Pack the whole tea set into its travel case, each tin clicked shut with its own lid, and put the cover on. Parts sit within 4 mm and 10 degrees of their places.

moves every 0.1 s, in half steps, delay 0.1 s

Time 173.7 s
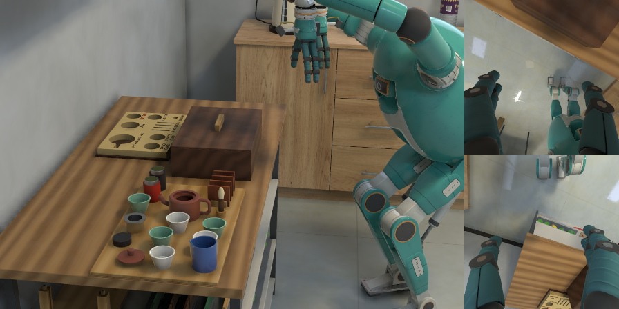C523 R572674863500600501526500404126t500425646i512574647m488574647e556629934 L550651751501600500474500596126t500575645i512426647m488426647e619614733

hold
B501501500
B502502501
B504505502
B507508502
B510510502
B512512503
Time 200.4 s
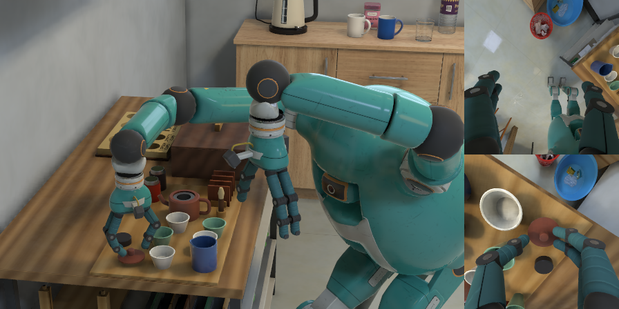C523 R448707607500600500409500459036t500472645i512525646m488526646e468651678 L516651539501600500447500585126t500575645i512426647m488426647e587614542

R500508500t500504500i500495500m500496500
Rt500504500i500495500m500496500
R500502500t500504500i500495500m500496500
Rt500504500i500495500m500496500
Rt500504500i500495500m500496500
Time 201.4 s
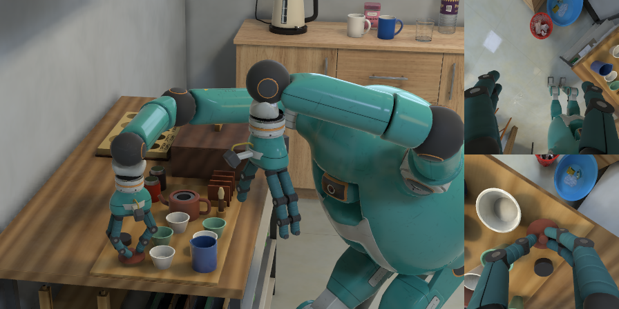C523 R448708606500600500409500459012t500484645i512512647m488515646e468652678 L516651539501600500447500585126t500575645i512426647m488426647e587614542

R503472504t500504501i500495500m500496501e501480504 Le500498500
R506452509t500504500i500494499m500496500e500470512
R509438519t500499500i500495500m500495500
R519438543500500498500i500497500m500494500
R531436564t500497500m500495500
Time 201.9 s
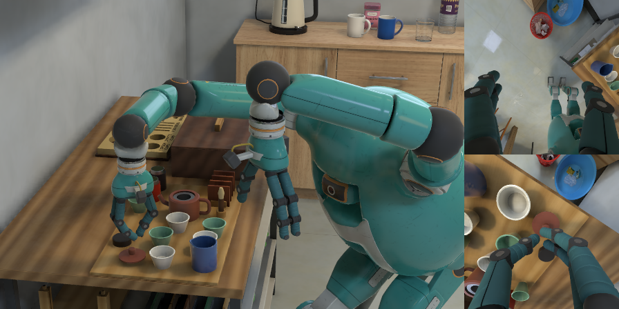C523 R450697610500600500409500459002t500488645i512505647m488509647e468647681 L516651539501600500447500585126t500575645i512426647m488426647e587615542

R540450581500500500500t500503499i500498499m500499499
R543464586t500508498i500496498m500498498
R545476588t500512496i500493497m500495497
R545486590t500510496i500493497e503482591
R546492592m500495498
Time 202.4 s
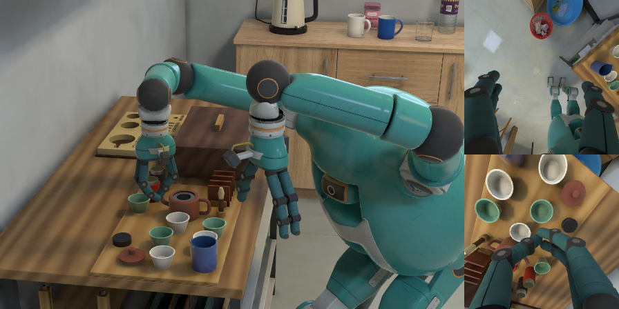C523 R462686635499600500409499459000t500494643i512501645m488503645e465639709 L516651539501600500447500585126t500575645i512426647m488426647e587614542

R546496592t500501500i500499499m500500501
R543504586t500499501i500501500m500502501
R537510577
R530520558i500499500m500501500
R521528539i500499500
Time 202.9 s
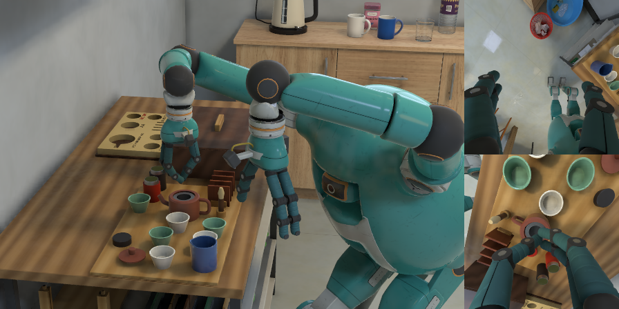C523 R472687656500600500409499459000t500493644i512503646m488505646e469638728 L516651539501600500447500585126t500575645i512426647m488426647e587614542

R510526521t500504498i500496499m500497499
R501522506t500508496i500493497m500494497
Rt500505498i500495498m500496499
R500504500t500499501i500500499m500501501
Ri500501500
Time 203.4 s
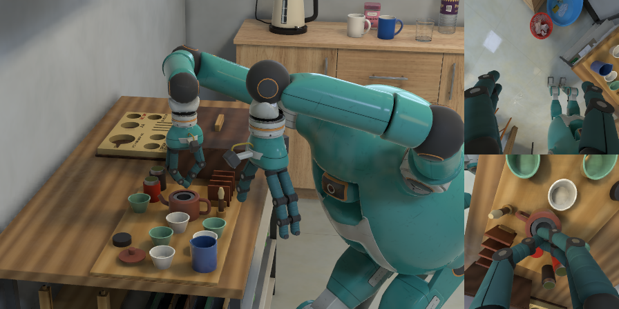C523 R474693660500600500409500459000t500493645i512503646m488504646e470640734 L516651539501600500447500585126t500575645i512426647m488426647e587614542

R500500500i500500499
R500500498i500499500
R494500487t500496500i500504500m500505500
R487500474t500489501i500514501m500513501
R479500457t500484501i500519501m500518501
R470500442i500517501e483502444
R463500425t500492500e482500430
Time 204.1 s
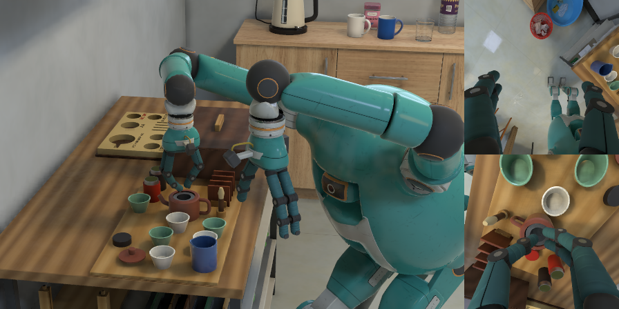C523 R471693654500600500409500459013t500483645i512513646m488514647e468641728 L516651539501600500447500585126t500575645i512426647m488426647e587614542

R457500414e484502416
R457500410
R457502410
R455504410
R455506412
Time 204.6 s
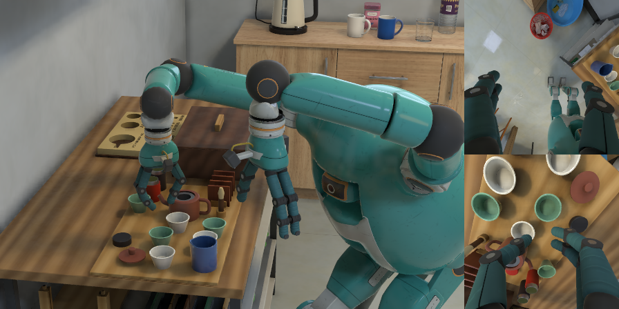C523 R460693631501600500409501459030t500476646i512523647m488523647e464642705 L516651539501600500447500585126t500575645i512426647m488426647e587614542

R460512417
R463518425
R470524442
R479530459
R488528480
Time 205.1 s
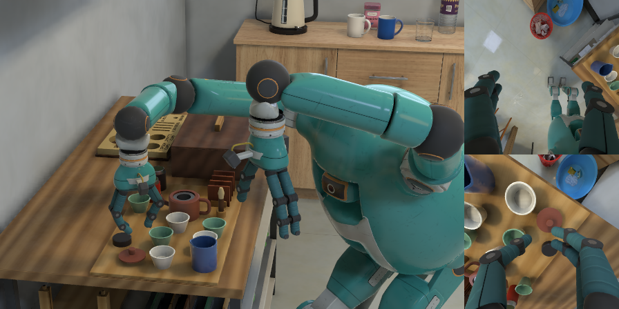C523 R449697609501600500409501459030t500476646i512523647m488523647e468647680 L516651539501600500447500585126t500575645i512426647m488426647e587614542

R497520492e501500494
R500510500e498494502
Re501498504
hold
hold
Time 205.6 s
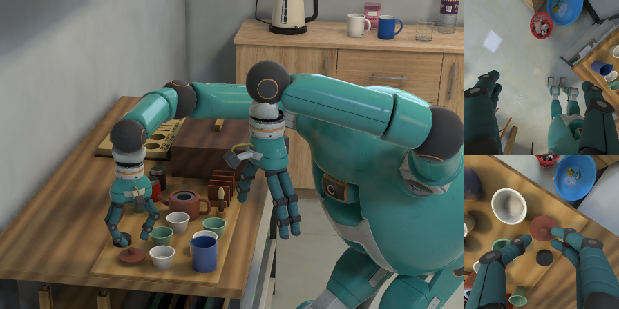C523 R448701607500600500409500459030t500476646i512523647m488523647e468648679 L516651539501600500447500585126t500575645i512426647m488426647e587614542

R500502500
hold
R500508500t500505500i500494500m500494500
R500528500
R498538500t500505500m500494500
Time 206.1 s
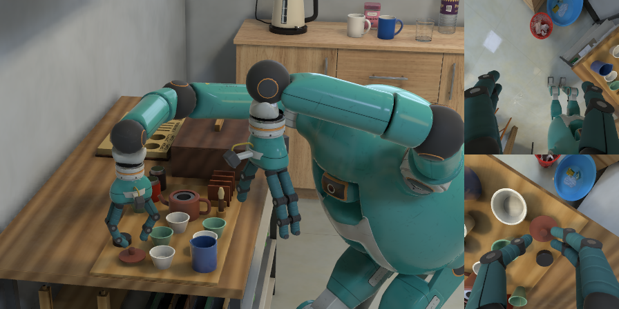C523 R448703607500600500409500459026t500478646i512521647m488520647e468648679 L516651539501600500447500585126t500575645i512426647m488426647e587614542

R500532500t500505500i500494500m500494500
R500520500t500505500i500494500m500494500
R500508500t500505500i500494500m500494500
Rt500505500i500494500m500494500
Rt500505500i500494500m500494500
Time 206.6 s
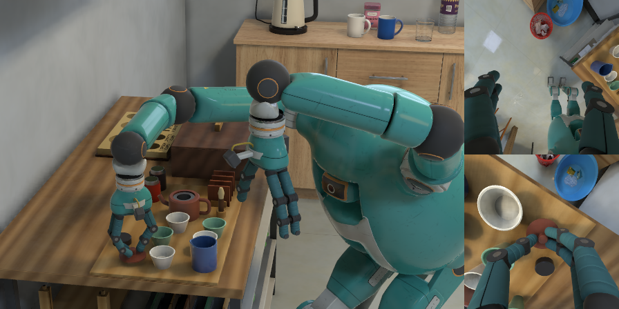C523 R448708607500600500409500459009t500486646i512512647m488512647e467651680 L516651539501600500447500585126t500575645i512426647m488426647e587614542

Rt500501500i500494500m500493499
Rt500502499i500498499m500497499
R502506502502500500500t500507497i500495497m500495497
R503500504t500512495i500493496m500493496
R503486504t500512494i500492496m500491496
R503464506t500511495m500492497
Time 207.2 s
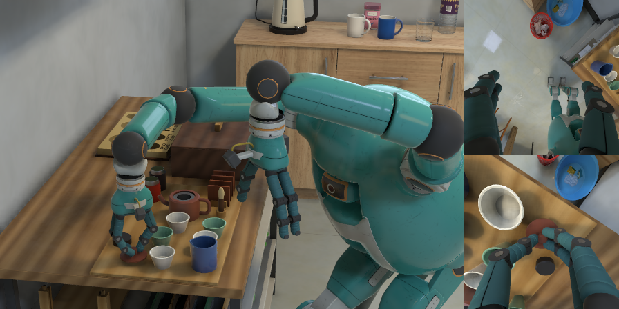C523 R449708608500600500409500459005t500488645i512509646m488510646e467651680 L516651539501600500447500585126t500575645i512426647m488426647e587614542

R508444513
R515434530t500510496
R525434553
R534442569e490466577
R542456580e492470588
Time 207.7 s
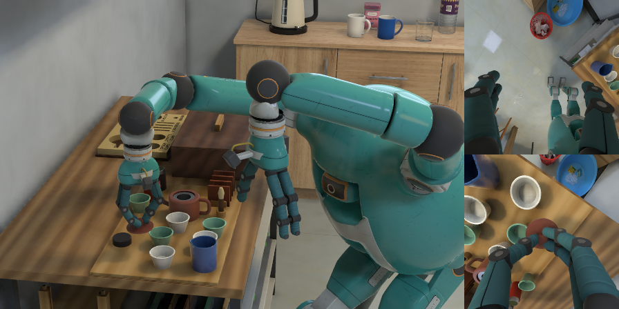C523 R453693616499600500409500459004t500488645i512509646m488510647e466645687 L516651539501600500447500585126t500575645i512426647m488426647e587614542

R543470586e495482592
R543480590e499490591
R546488592e505490590
R545492590e511490589
R545496586e515494587
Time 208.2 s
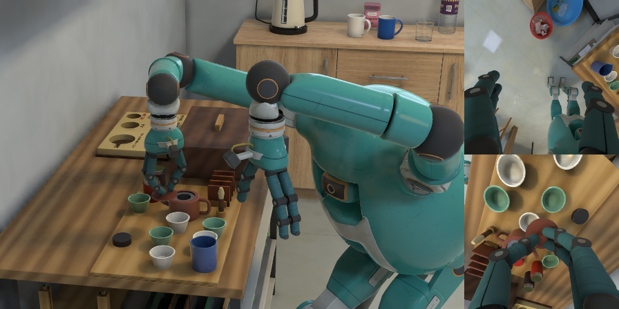C523 R465686641499600500409499459004t500488645i512509646m488510647e465639712 L516651539501600500447500585126t500575645i512426647m488426647e587614542

R542504582e518498584
R534516567e517502568
R524526549e514504550
R515526528
R506522511
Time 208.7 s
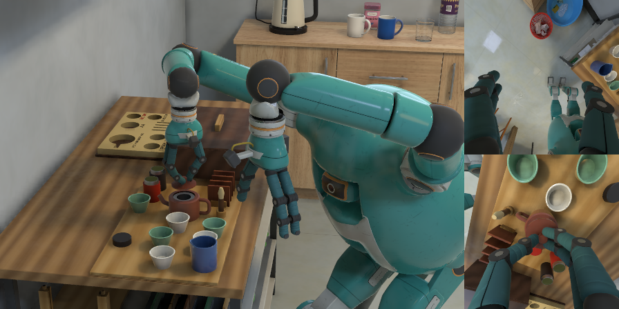C523 R474690659500600500409500459004t500488645i512509646m488510647e470639732 L516651539500600500447500585126t500575645i512426647m488426647e587614542

R500516502
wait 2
R500500500
hold
R498502500
R496504501
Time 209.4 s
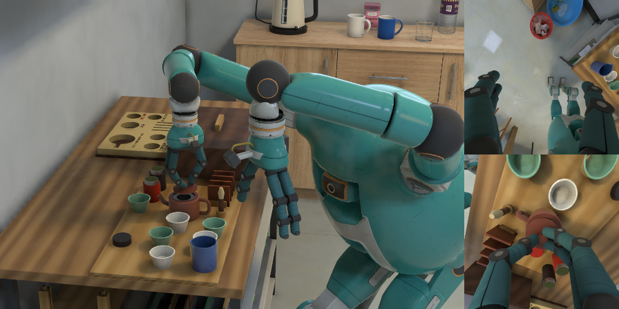C523 R474693660500600501409500459004t500488645i512509646m488510647e470640734 L516651539501600500447500585126t500575645i512426647m488426647e587614542

R496508501
R496508499
R498510498
R500510500
R500510500
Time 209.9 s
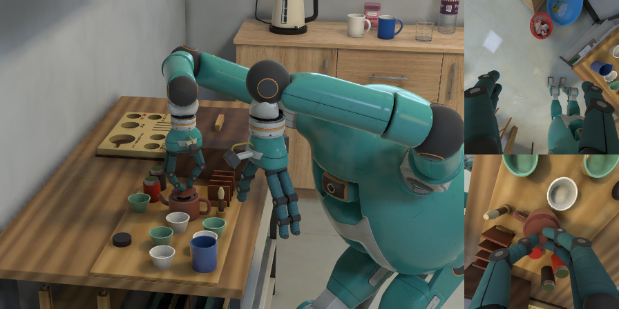C523 R474695660500600501409500459004t500488645i512509646m488510647e470640734 L516651539501600500447500585126t500575645i512426647m488426647e587614542

R500510500
R500510500
R500510500
R500508500
hold
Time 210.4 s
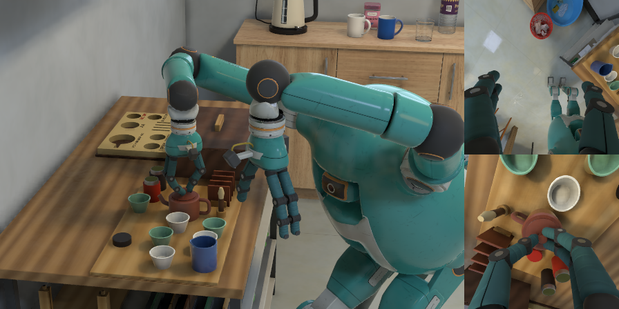C523 R474697660500600500409500459004t500488645i512509646m488509646e470641734 L516651539501600500447500585126t500575645i512426647m488426647e587614542

R500500500
hold
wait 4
R500500500t500505498i500496499m500496499
R500498500t500501500i500499500m500499500
Rt500498500i500501500m500502500
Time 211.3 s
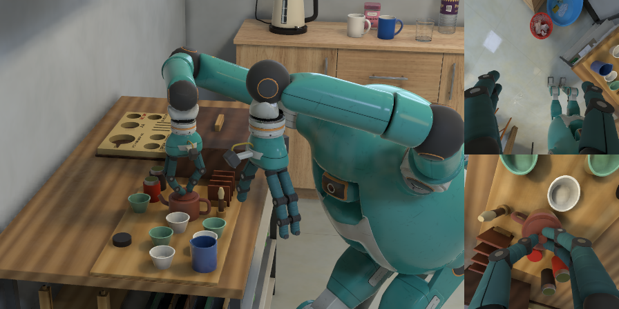C523 R474697660500600501409500459005t500488645i512509646m488510646e470641734 L516651539501600500447500585126t500575645i512426647m488426647e587614542

R500498500t500497500i500503500m500503500
R500496500t500496499i500504499m500504499
R500492500t500492500i500510500m500509500
R500484500500496500500t500485500i500517500m500516500
R500480500500492500500t500479500i500523500m500523500
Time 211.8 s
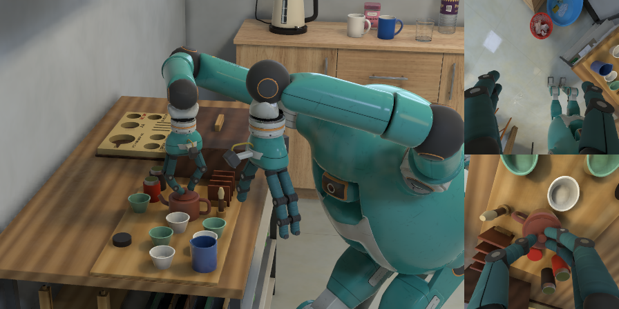C523 R474696660500600501409500458019t500480645i512516646m488517646e470641734 L516651539501600500447500585126t500575645i512426647m488426647e587614542

R500484500500478500500t500475500i500526500m500526500
R500492500500460500500t500473500i500528500m500528500
R500494500500446500500t500479500i500522500m500522500
R500496500500438500500i500514500
R500496500500434500500
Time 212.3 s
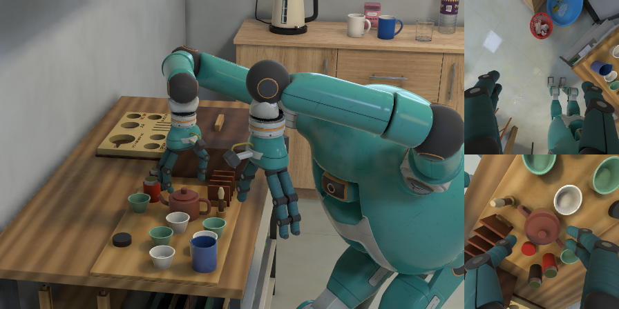C523 R474692660500600500424500434086t500447646i512550647m488550647e470641734 L516651539501600500447500585126t500575645i512426647m488426647e587614542

R500496500500434500500
R500496500500434500500e500500500
R500498500500434500500m500501500
R500498500500434500500
R500498500500434500500
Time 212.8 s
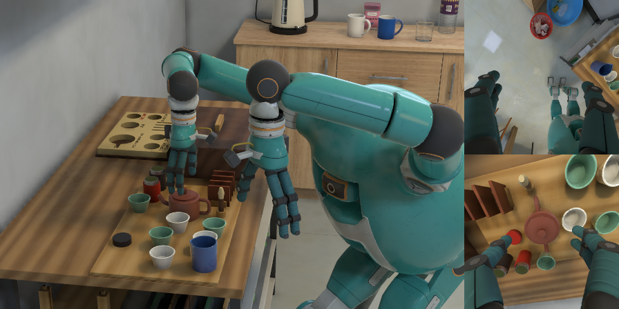C523 R474691660500600500484500401097t500442646i512556647m488556647e470642734 L516651539501600500447500585126t500575645i512426647m488426647e587614542

R500498500500434500500e500500502
R500498500500434500500
R500498500500434502500
R500498500500434502500
R500498500500434500500
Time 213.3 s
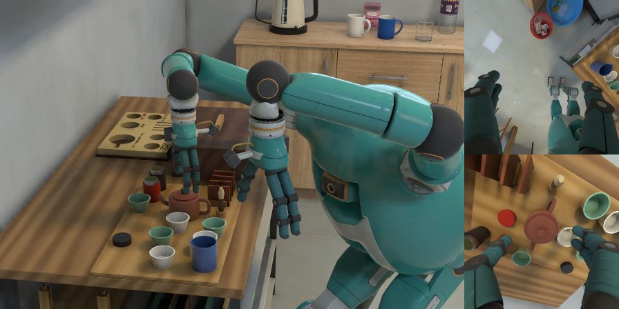C523 R474691660500600500545500411097t500442646i512556647m488556647e469643734 L516651539501600500447500585126t500575645i512426647m488426647e587614542

R498498500500434500500
R500498500502434500500e500496500
R500498500500434500500
R500496500500434500500
R498498500500434500500
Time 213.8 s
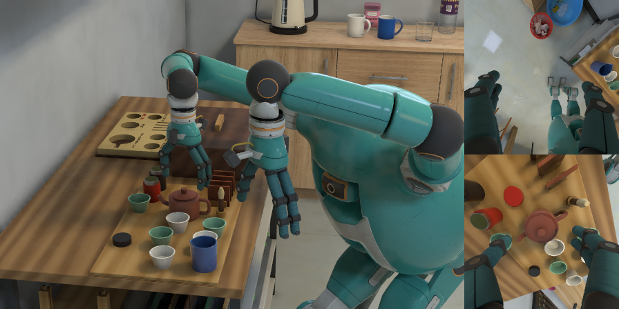C523 R473690660500600500586499449097t500442646i512556647m488556647e469643734 L516651539501600500447500585126t500575645i512426647m488426647e587614542

R498500498500434500500
R500502498500434502500
R500502500500436502500
R500502502500434500500
R500502500500434500500e500500500
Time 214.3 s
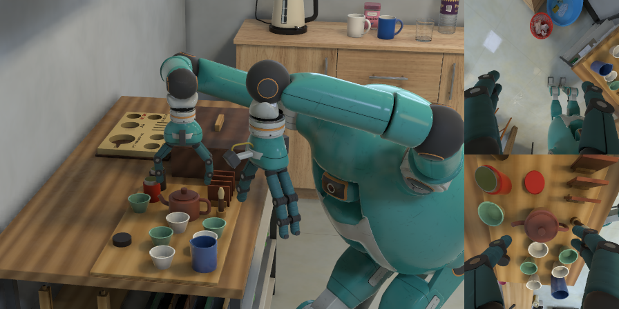C523 R473690660500600500599500516097t500442646i512556647m488556647e468646733 L516651539501600500447500585126t500575645i512426647m488426647e587614542

R500502500500436500500
R500502500500438500500
R500502500500442500500
R500502500500454502500
R500502500500464502500
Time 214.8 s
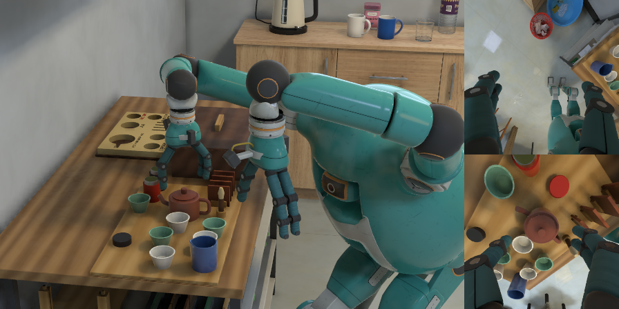C523 R473691660501600500577500564097t500442646i512556647m488556647e468646733 L516651539501600500447500585126t500575645i512426647m488426647e587614542

R500500500500474500500
R500500500500484500500
hold
hold
hold
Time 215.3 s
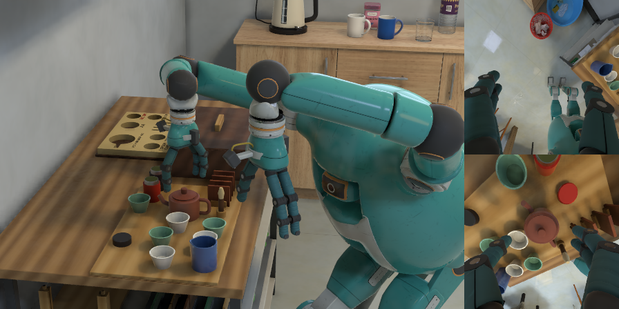C523 R473691660500600500562500579097t500442646i512556647m488556647e468647733 L516651539501600500447500585126t500575645i512426647m488426647e587614542

R500522498t500505500i500496500m500496500
R500544498
R500552498i500496500m500496500
R500548498500500500500t500502500i500496500m500496500e499514504
R500538498t500502500i500496500m500496500e500506502
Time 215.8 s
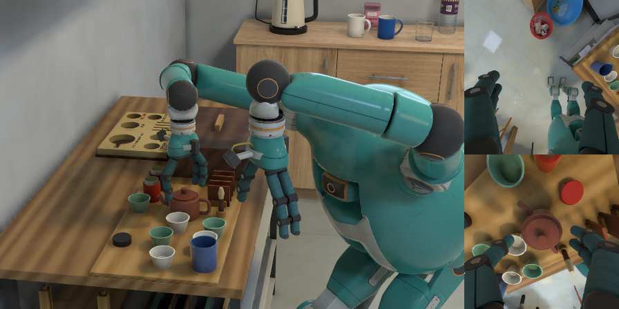C523 R473700659500600500562500579089t500447646i512553647m488553647e468651733 L516651539501600500447500585126t500575645i512426647m488426647e587613542

R500526500t500502500i500496500m500495500
R500512500t500503500i500496500m500495500
R500502500t500503500i500496500m500495500
Rt500503500i500496500m500495500
Rt500503500i500495500m500495500
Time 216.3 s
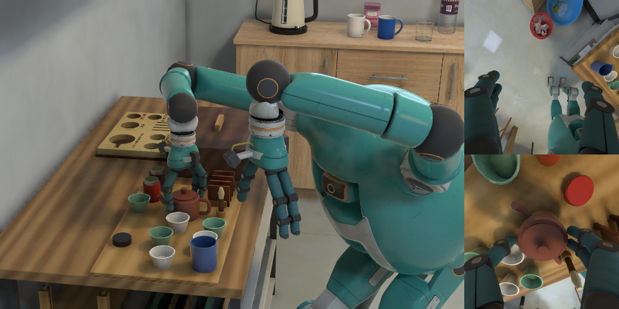C523 R473705659500600500562500579079t500450646i512547647m488546647e468651733 L516651539501600500447500585126t500575645i512426647m488426647e587614542

Rt500503500i500495500m500495500
Rt500504500i500495500m500500499
Ri500495500m500501500
Rt500499500i500500499
Rt500509499i500492499m500491499
R500496500t500521497i500484498m500482498
R500484500t500530494i500477496m500476496
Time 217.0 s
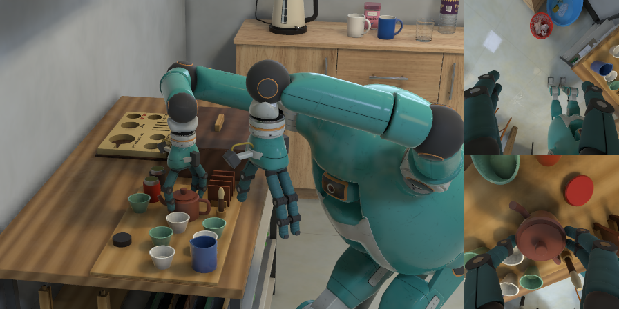C523 R473705659500600500562500579070t500455645i512541646m488541646e468651734 L516651539501600500447500585126t500575645i512426647m488426647e587614542

R498464502500502500500m500478497
R494442511500510500500t500531494i500475496m500476496
R488428526500520500500
R473430557500530500500
R460444588500538500500
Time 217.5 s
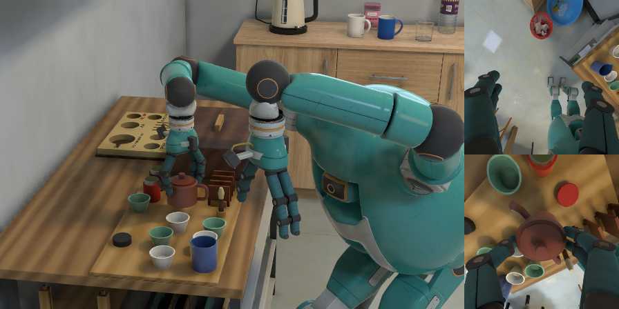C523 R472693662500600500568500574067t500456645i512540647m488540646e469647736 L516651539501600500447500585126t500575645i512426647m488426647e587614542

R453460605500540500500
R450474612502540500500
R448486614502540500500
R448492614500542500500
R448496614500542500500
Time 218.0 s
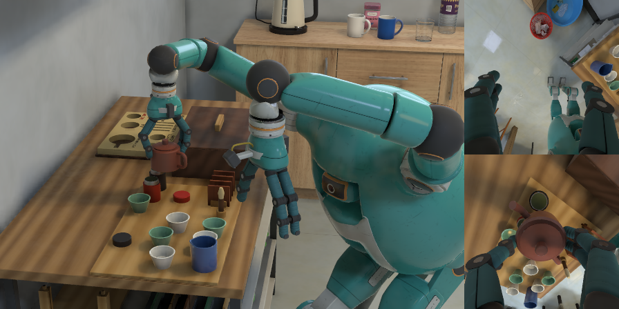C523 R457683693500600500592500540067t500456645i512540647m488540646e488639761 L516651539501600500447500585126t500575645i512426647m488426647e587614542

R448498612500540500500
R448500612502540500500
R448498614502540502500e538490524
R448498614502540502500e527496518
R448498612500540502500
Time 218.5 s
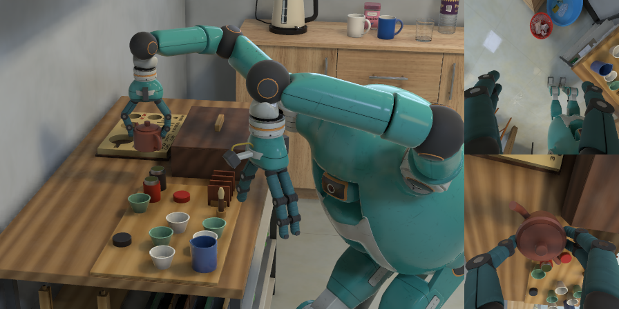C523 R442683724501600500600499502067t500456645i512540647m488540646e501635770 L516651539501600500447500585126t500575645i512426647m488426647e587614542

R450500612500540500500
R449502610502540500500
R449506610502540500500
R449512608502540502500
R454520601502536502500
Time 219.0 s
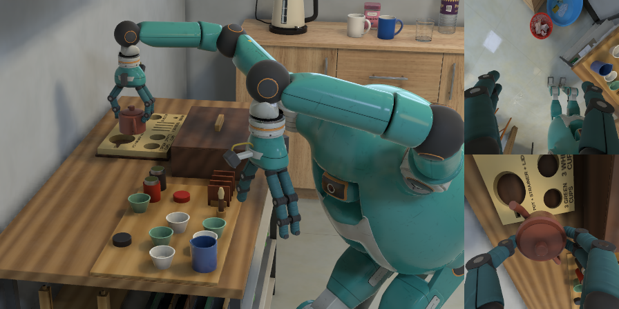C523 R429684752501600500595499467067t500456645i512540647m488540646e501635770 L516651539500600500447500585126t500575645i512426647m488426647e587614542

R458528590502534502500
R466538566500528502500
R479542542500522500500
R489536518502516500500
R497526505502510500500
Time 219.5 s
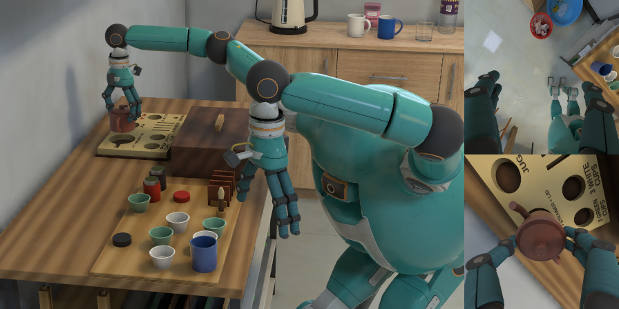C523 R419692773501600499581499441067t500456645i512540647m488540646e493639766 L516651539501600500447500585126t500575645i512426647m488426647e587614542

hold
R500502498
hold
hold
hold
R499500496
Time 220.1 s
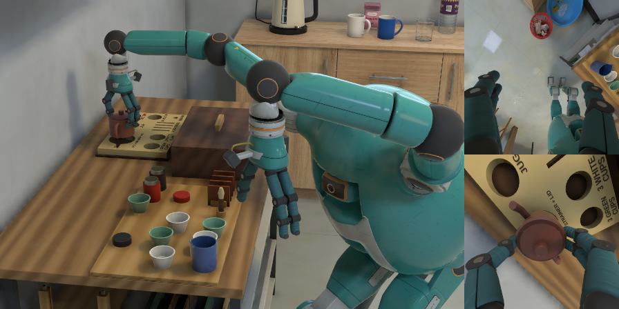C523 R419696774501600500578500438067t500456645i512540647m488540646e493640766 L516651539501600500447500585126t500575645i512426647m488426647e587614542

R501504494
R501506494
R499508496
R500508498
R500508500
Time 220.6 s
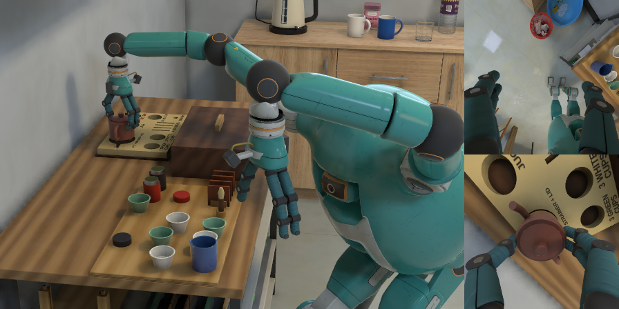C523 R419698772501600500578499438067t500456645i512540647m488540646e493640766 L516651539501600500447500585126t500575645i512426647m488426647e587614542

R500508500
R500508500
R500508500
R500508500
R500508500
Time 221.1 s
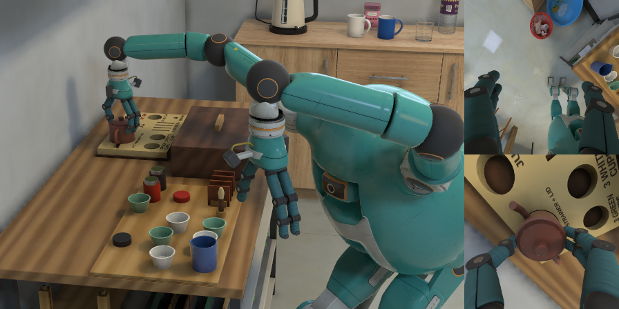C523 R419701773501600500578499438067t500456645i512540647m488540646e493640766 L516651539501600500447500585126t500575645i512426647m488426647e587614542

R500508500
R502508500
R502508500
R500508500
R500508500
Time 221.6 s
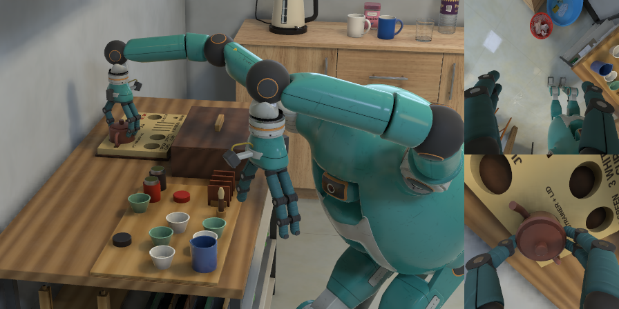C523 R419704773501600500578499438067t500456645i512540647m488540646e492640766 L516651539501600500447500585126t500575645i512426647m488426647e587614542

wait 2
Rt500524496i500481497m500482497
Rt500508500i500493500m500494500
Rt500499500i500501500m500501500
Rt500498500i500502500m500502500
R500496500t500497500i500503500m500503500
R500490500t500497500i500504500m500504500
R500478500t500493500i500509500m500509500
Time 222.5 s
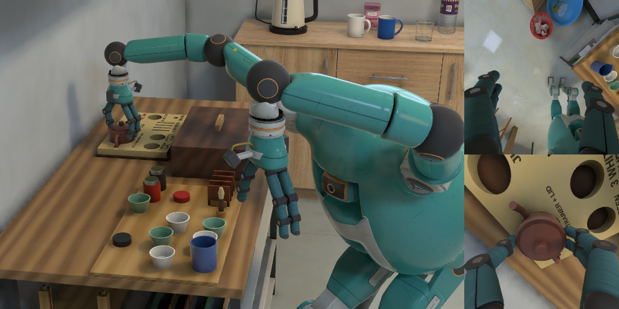C523 R419704773501600500578499438074t500452645i512543647m488543647e493640766 L516651539501600500447500585126t500575645i512426647m488426647e587614542

R500462498t500495500
R501442492t500497500i500505500m500505500
R504430477
R510442436
R514464392
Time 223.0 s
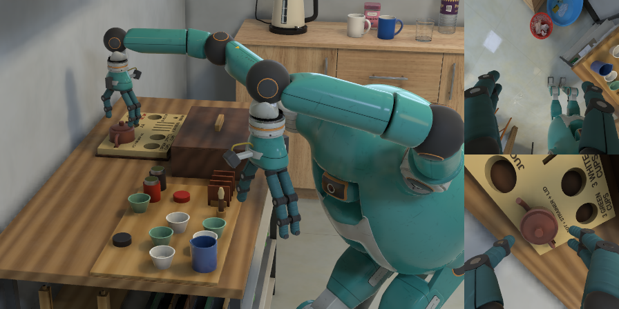C523 R419692770501600500578500438086t500447645i512551647m488551647e493639766 L516651539501600500447500585126t500575645i512426647m488426647e587614542

R517482371500500500500
R516492367
R516498366498500500500
R516500367
R516502367
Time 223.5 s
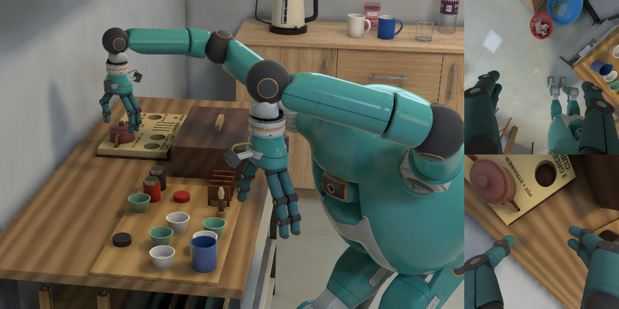C523 R424686737500600501578501438086t500447645i512551647m488551647e492638765 L516651539501600500447500585126t500575645i512426647m488426647e587614542

R516502367e455516461
R518500365e451514451
R516498366
R516502367
R516500367
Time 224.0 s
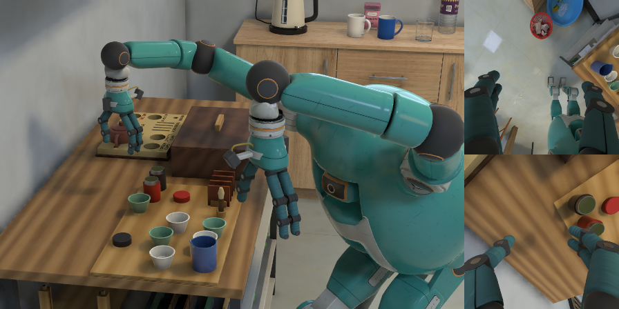C523 R429686697500600501578500438086t500447645i512551647m488551647e476644749 L516651539501600500447500585126t500575645i512426647m488426647e587614542

R518500367
R518500367498500500500e456510408
R517504369e464508405
R517508371e468508396
R519516369e476512391
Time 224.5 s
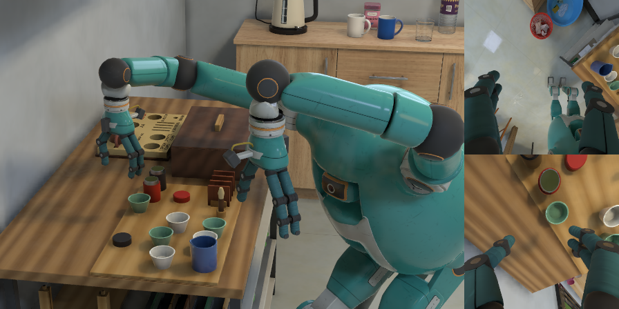C523 R434686664500600500578500438086t500447645i512551647m488551647e467647728 L516651539501600500447500585126t500575645i512426647m488426647e587614542

R517522371e484512391
R515536384e494514404
R512546403
R509556434
R506558463
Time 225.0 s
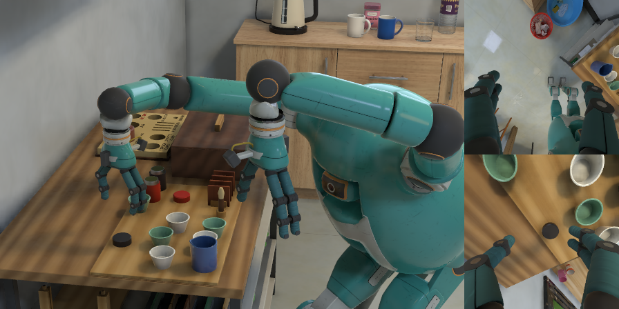C523 R439694631500600500578500438086t500447645i512551647m488551647e463651700 L516650539500600500447500585126t500575645i512426647m488426647e587613542

R501546482
R499528494
R500514500
hold
hold
